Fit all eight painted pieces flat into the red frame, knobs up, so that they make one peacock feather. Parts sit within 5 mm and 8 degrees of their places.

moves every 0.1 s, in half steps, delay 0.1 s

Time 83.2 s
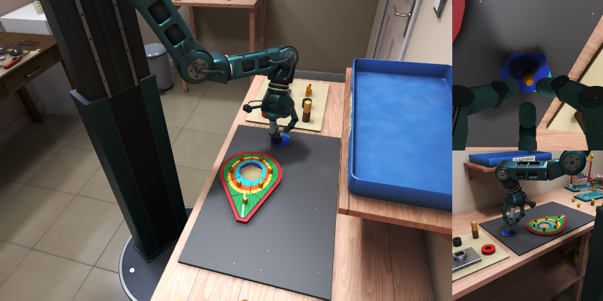C542 R533666461513597519548477585021t500481652i516509652m483510652e472594443

R501502502
hold
R500500500500500500500
R500502500
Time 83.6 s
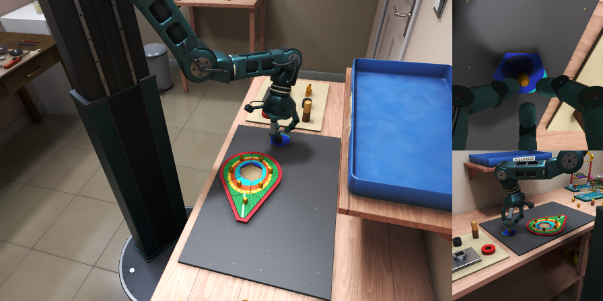C542 R533667461512597522550475583021t500481652i516509652m483510652e474594443

R498516501501500502500
R500528503
R501530502
R501524502t500502500i498499500m502499500
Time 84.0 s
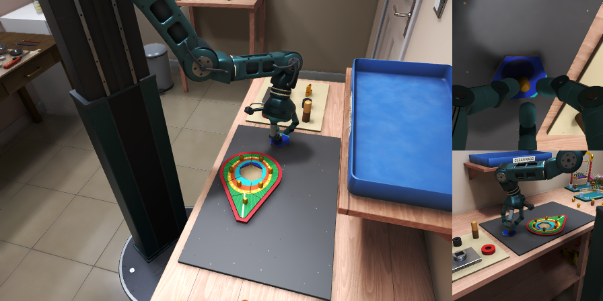C542 R533670462511597523550475583021t500481652i516509652m483510652e475593443

R500514500t500504500i496498500m504498500
R499508498
Rt500504500i496498500m504498500
Rt500504500i496498500m504498500
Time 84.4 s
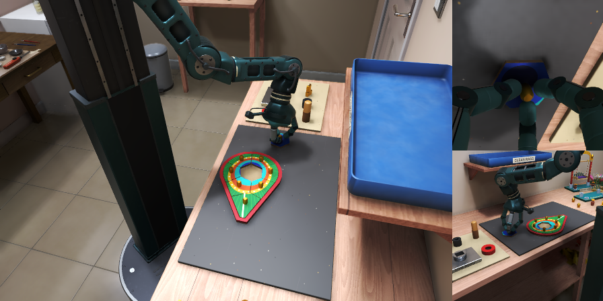C542 R533674462511597523550475583015t500484652i514508652m486508652e476592444

Ri496498500m504497500
Rt500502499i496498498m504498498
Rt500506496i490494493m510494493
Rt500511493i484491489m516491489
Rt500512494
